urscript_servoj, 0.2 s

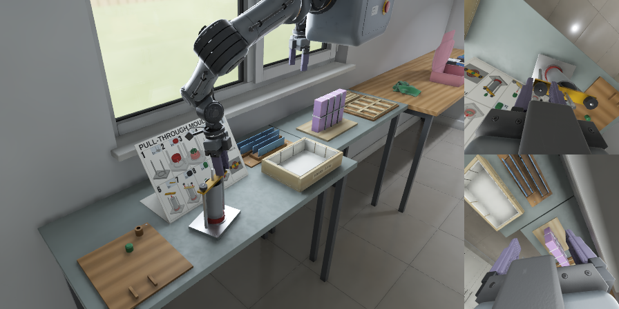R joints 87 54 -101 141 -83 -12 116, 289 -224 375, 0 0 -100, 86 -50 0, 94. L joints -9 78 -35 113 -60 -21 -53, 196 423 184, -16 -5 -99, -29 96 0, 35. Torso joints 684. Base. Camera -437 1136 799, 55 -66 -51, -78 -63 -2
servoj([1.5213, 0.9485, -1.7658, 2.4617, -1.4433, -0.2033, 2.0308]) # right
rq_move(0) # right
servoj([-0.1601, 1.3692, -0.6124, 1.9729, -1.0500, -0.3720, -0.9286]) # left
rq_move(160) # left
set_torso([0.684])
set_base([0.000, 0.000, 0.0000])

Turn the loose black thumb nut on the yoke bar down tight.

servoj([-0.2485, 1.4274, -0.5810, 1.9779, -0.9108, -0.2851, -0.4978]) # left
set_base([0.000, 0.000, -0.0001])
